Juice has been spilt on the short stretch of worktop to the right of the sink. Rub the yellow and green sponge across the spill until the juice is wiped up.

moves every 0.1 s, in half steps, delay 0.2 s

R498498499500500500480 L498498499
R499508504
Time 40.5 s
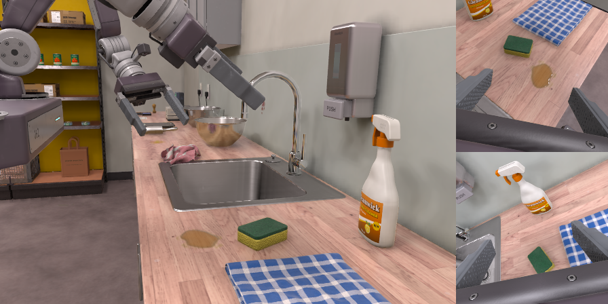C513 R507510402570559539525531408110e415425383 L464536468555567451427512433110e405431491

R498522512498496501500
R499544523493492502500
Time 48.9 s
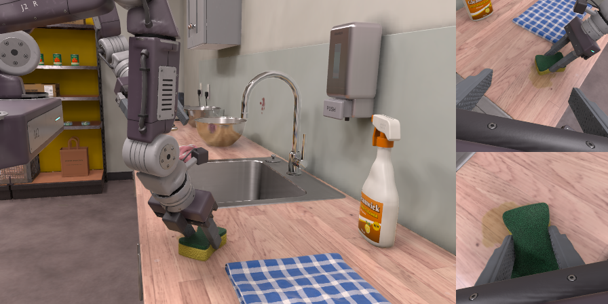C513 R489588426527579554589500455048e466471389 L463536468555568451427512433110e405431491

R483502589
R483500589
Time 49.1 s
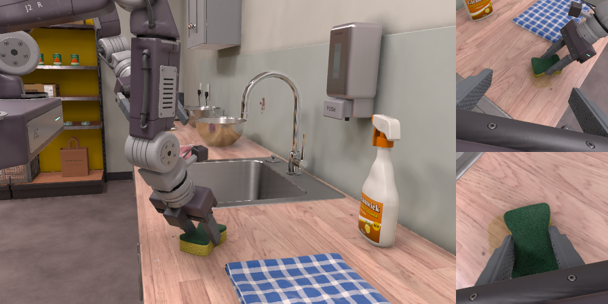C513 R488588433527580554589500455048e465471394 L464536468555568451427512433110e405431491

R487500571
R494500548 L498498499
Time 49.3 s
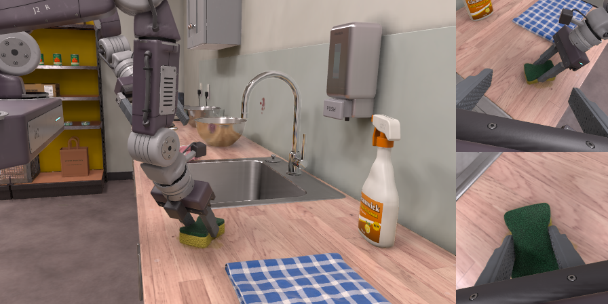C513 R487588442527580554589500455048e464471402 L464536468555568451427512433110e405431491

R502502513
R512502481
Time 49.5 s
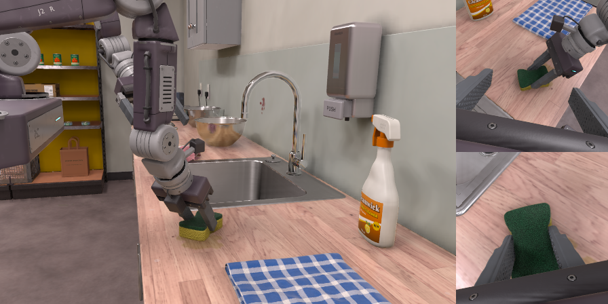C513 R486588449528580554589500455048e462471409 L463536468555568451427512433110e405431491

R518502447
R523502423
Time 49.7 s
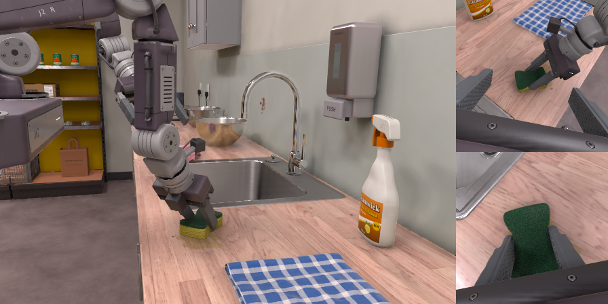C513 R487588449527580554589500455048e461471410 L463536468555567451427512433110e405431491

R522502413
R523500413
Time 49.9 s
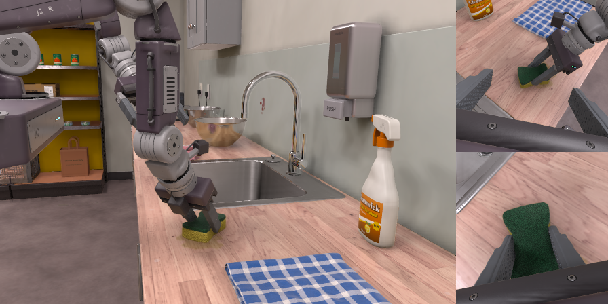C513 R489588443527580554589500455048e463471406 L463536468555567451427512433110e405431491

R517500430
R513500452
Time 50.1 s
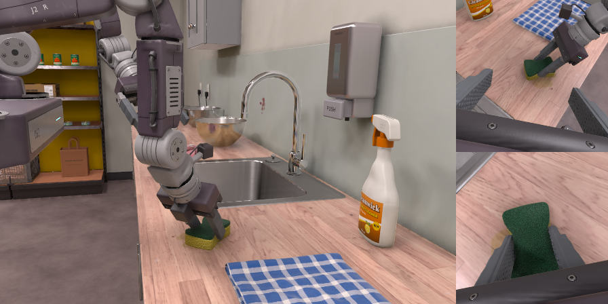C513 R492588435527579554589500455048e465471398 L464536468555567451427512433110e405431491

R514492481
R524480503498504499500
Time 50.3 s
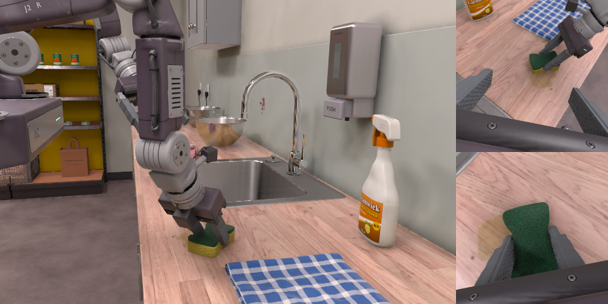C513 R493588429527579554589500455048e466471391 L464536468555567451427512433110e405431491

R542468519498514499500
R556464528500522500500
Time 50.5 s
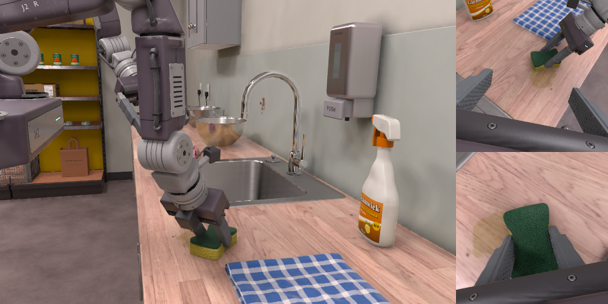C513 R495587427527579554589500455048e466471389 L464536468555568451427512433110e405431491

R567468533500526500500
R567476533500526500500
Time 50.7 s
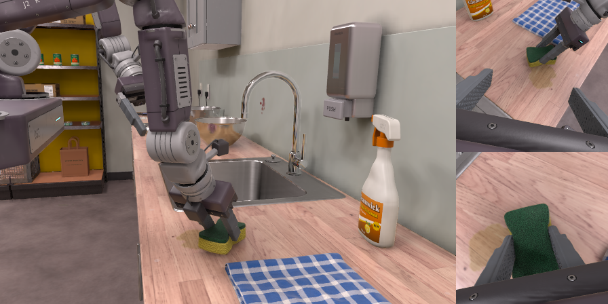C513 R500584429530580552586500449048e465468391 L464536468555568451427512433110e405431491

R556486528500520500500
R540494521499514498500
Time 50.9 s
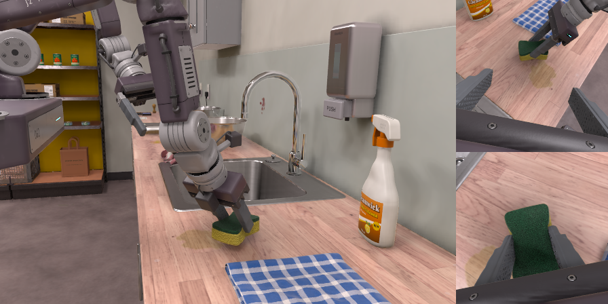C513 R508581433535580549581500442048e464467395 L464536468555568451427512433110e405431491

R520498510
R506496502501502498500
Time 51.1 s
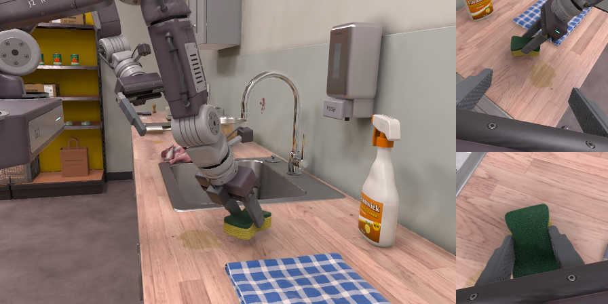C513 R513580436538580547577501436048e463467398 L464536468555568451427512433110e405431491

hold
hold
